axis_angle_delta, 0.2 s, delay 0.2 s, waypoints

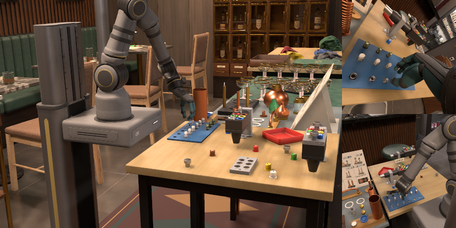R 285 183 51, 0 0 -100, 87 -50 0, 21, tips 13 23 104, 20 56 105, 6 56 105. Base. Camera 857 -1341 488, -38 89 -25, 92 38 -3

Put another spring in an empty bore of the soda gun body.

position: -0.6 0.4 -1.6; rotation: -0.14 0.26 -0.95 0.9; gripper: 2.1; thumb: 0.0 0.1 0.0; index: 0.0 -0.1 0.0; middle: 0.0 0.0 0.0
base: 0.0 0.0 0.0
